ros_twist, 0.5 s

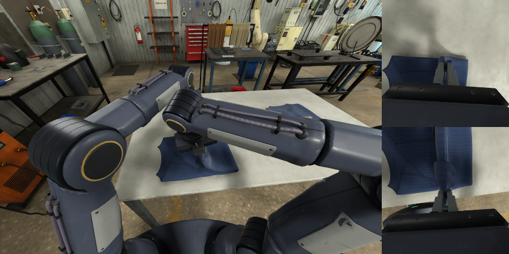R 320 -72 976, 24 -25 -94, 3 -96 26, 8. L 540 -68 977, 36 -23 -90, 4 -96 26, 7. Base. Camera 54 -9 1338, 73 -7 -68, -10 -99 0

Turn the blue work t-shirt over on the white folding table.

right_twist: {linear: {x: -0.001, y: 0.074, z: -0.082}, angular: {x: -0.31, y: 0.04, z: 0.00}}
right_gripper: {position: 0.007}
left_twist: {linear: {x: 0.000, y: 0.079, z: -0.082}, angular: {x: -0.31, y: 0.06, z: -0.02}}
left_gripper: {position: 0.004}
cmd_vel: {linear: {x: 0.000, y: 0.000}, angular: {z: 0.000}}
